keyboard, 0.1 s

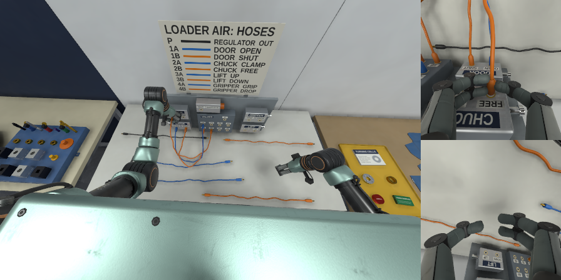R 357 661 233, -11 96 24, -90 0 -43, 22, tips 0 -20 129, 12 19 130, -12 19 130. L -215 626 492, 2 97 22, -100 0 8, 7, tips 0 13 130, 12 -10 132, -12 -11 132. Base. Camera 787, 0 86 50, 100 0 0

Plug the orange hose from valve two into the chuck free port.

L> r1 w1 x7 thumb 0 0 -1
